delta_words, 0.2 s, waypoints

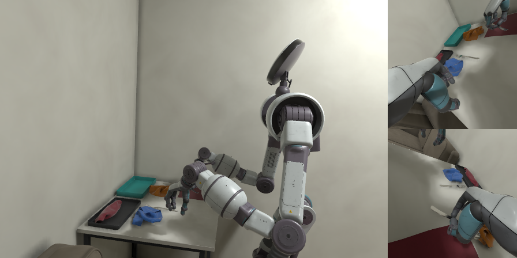R 17 640 1644, 0 100 0, -77 0 -63, 0, tips 24 46 133, 27 68 136, 9 55 83. L -45 574 1214, 0 100 0, 73 0 -68, 48, tips 21 -24 153, 30 -92 154, 6 -93 154. Base. Camera 704, 1 14 99, 100 -6 0

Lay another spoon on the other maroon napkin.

R right 20 down 4 away 30 cw 18 open 1t500502499i500497499m500500500 L up 1 near 1 open 1t500500500i500500500m500500500 B500500500
